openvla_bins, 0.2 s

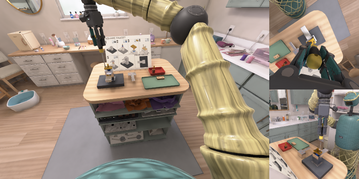R -215 -285 584, 2 76 65, -78 -40 48, 31. Base. Camera 462, -2 -76 -65

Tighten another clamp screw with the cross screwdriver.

128 127 129 130 189 181 48 128 128 128
